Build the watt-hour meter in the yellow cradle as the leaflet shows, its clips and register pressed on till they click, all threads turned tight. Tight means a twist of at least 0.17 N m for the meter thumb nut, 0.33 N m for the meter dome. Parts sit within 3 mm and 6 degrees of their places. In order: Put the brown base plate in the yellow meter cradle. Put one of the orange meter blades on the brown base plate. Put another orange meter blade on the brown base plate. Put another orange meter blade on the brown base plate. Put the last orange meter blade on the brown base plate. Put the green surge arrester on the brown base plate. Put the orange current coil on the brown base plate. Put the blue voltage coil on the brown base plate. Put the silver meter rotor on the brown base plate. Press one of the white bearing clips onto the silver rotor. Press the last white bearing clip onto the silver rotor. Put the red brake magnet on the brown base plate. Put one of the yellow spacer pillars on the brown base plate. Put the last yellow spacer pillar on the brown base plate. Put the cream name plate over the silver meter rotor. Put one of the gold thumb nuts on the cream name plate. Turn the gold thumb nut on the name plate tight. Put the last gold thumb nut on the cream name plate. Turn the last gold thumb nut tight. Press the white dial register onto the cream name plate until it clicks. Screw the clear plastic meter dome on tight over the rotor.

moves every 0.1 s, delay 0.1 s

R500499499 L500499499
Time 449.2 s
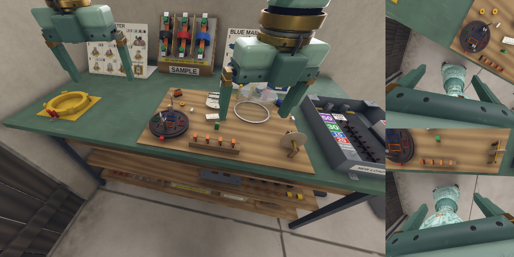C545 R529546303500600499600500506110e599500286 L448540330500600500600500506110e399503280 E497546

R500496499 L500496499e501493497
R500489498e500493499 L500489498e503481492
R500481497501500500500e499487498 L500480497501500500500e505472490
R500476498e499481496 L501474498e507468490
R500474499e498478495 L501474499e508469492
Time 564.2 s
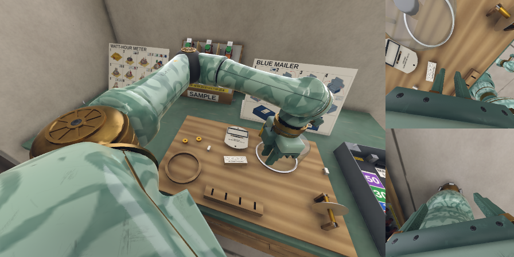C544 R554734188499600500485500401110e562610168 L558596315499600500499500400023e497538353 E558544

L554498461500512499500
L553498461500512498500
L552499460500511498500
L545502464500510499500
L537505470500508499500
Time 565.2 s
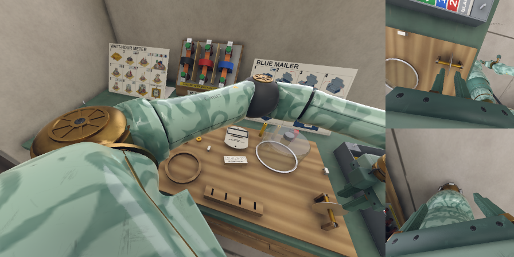C544 R554734188499600500485500401110e562610168 L598599284500600500468500405023e535543319 E558544

hold
hold
L500499500
hold
L501499500
hold
L500499500
L499499500
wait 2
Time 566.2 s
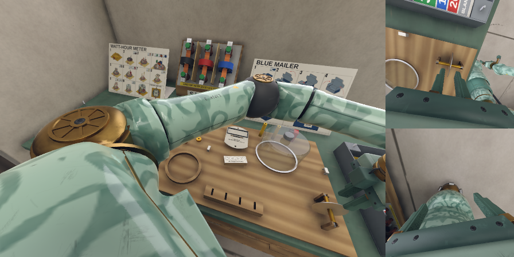C544 R554734188499600500485500401110e562610168 L598599284500600500468500405023e535542320 E558544

L500502500
L500506500
L500511500
L500515500
L500517499
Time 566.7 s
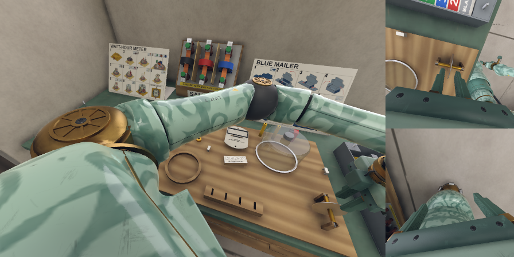C544 R554734188499600500485500401110e562610168 L598603284500600500468500405023e535544319 E558544

L500516499
L500512499
L500507500
L499503500
hold
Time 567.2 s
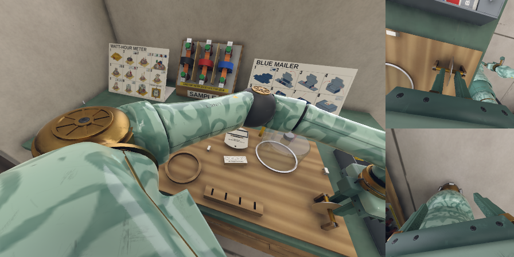C544 R554734188499600500485500401110e562610168 L598609284500600500468500405023e535549318 E558544

hold
L500500500500500500477
hold
hold
hold
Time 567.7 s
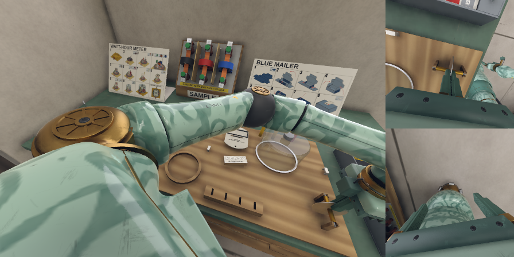C544 R554734188499600500485500401110e562610168 L598610284500600500468500405000e535549319 E558544

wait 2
L499493500
L499485500
L498474501
L495466504
L486464511
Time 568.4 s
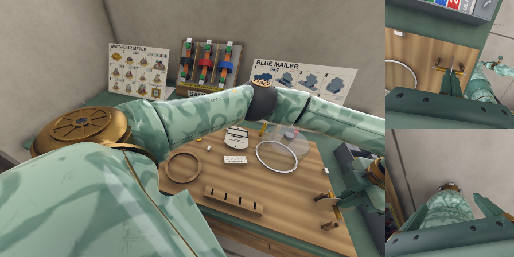C544 R554734188499600500485500401110e562610168 L598601284500600500468500405000e535545320 E558544

L475465521
L463468531
L454471537
L449474539
L448477540e451489537
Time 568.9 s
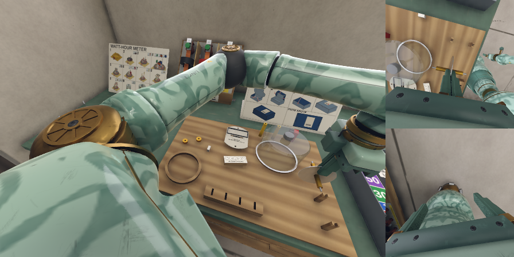C544 R554734188499600500485500401110e562610168 L580584299501600500468500405000e521533336 E558544

L446484540
L444491539
L443495538
L441497538
L440498537
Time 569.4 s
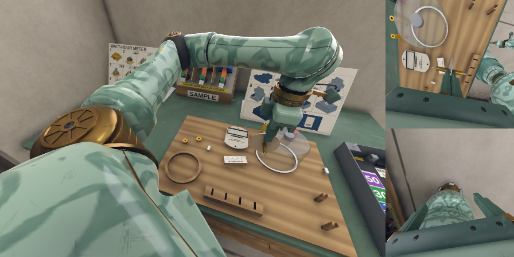C544 R554734188499600500485500401110e562610168 L553577319501600500468500405000e490530355 E558544

L440499535
L439499534
L439498532
L438498531501499501500
L437499530
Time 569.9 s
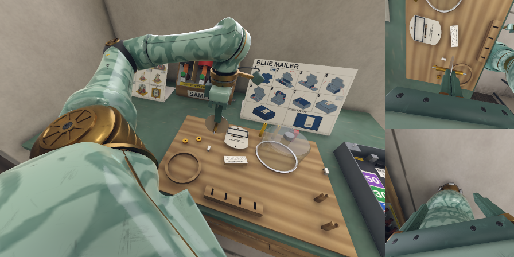C544 R554734188499600500485500401110e562610168 L517576340501600500468500405000e450534357 E558544

L436499529
L436499527
L435499526
L435499525
L433499523e459500457
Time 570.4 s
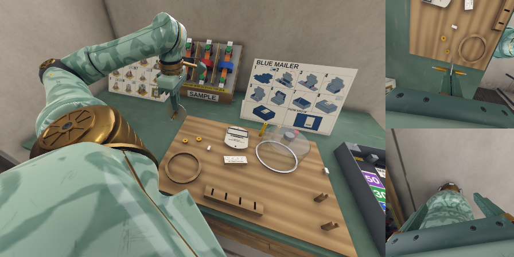C544 R554734188499600500485500401110e562610168 L482575355501600500469500405000e417541340 E558544

L432499522e464493456
L432498521e471493459
L432498519e478493463
L432498518e483497468
L431498517
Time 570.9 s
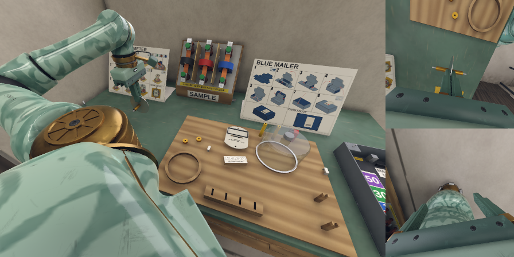C544 R554734188499600500485500401110e562610168 L449575365501600500469500405000e398540317 E558544

L431499515e491501479
L430499513e494502485
L431498511e496503489
L431498510e498501494
L429498509
